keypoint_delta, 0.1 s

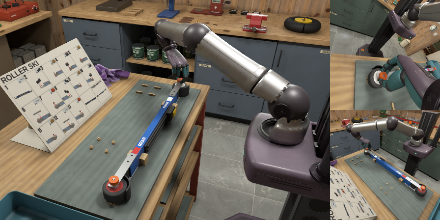R 73 584 1141, 0 100 0, 59 0 -81, 20, tips 15 29 124, 24 64 125, 6 64 125, -10 43 56, -22 42 51. Base. Camera 676, 0 55 83, 100 -1 0

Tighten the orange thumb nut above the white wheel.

R500499501503499495497499503t500499500i500501500m500501500r500500500l500500500 B500500500
